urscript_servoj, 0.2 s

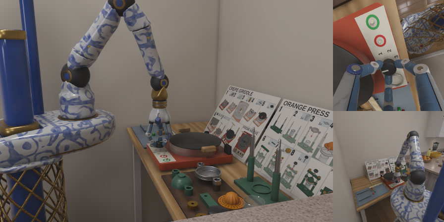R joints 59 33 22 132 -35 21 -116, 319 -210 77, 0 0 -100, -33 95 0, 28, tips 0 -22 146, 20 11 146, -18 11 146. Torso joints 576. Base. Camera -349 -1110 462, 60 77 -22, 79 -62 0
servoj([1.0285, 0.5735, 0.3860, 2.3022, -0.6042, 0.3640, -2.0288])
rq_move(206)
set_thumb([0.000, -0.022, 0.146])
set_index([0.020, 0.011, 0.146])
set_middle([-0.018, 0.011, 0.146])
set_torso([0.576])
set_base([0.000, 0.000, 0.0000])

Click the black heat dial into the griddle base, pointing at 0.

servoj([1.0293, 0.5742, 0.3870, 2.3025, -0.6035, 0.3622, -2.0283])
rq_move(232)
set_thumb([0.000, -0.004, 0.137])
set_index([-0.003, -0.001, 0.133])
set_middle([0.004, -0.002, 0.133])
set_base([0.000, 0.000, 0.0001])
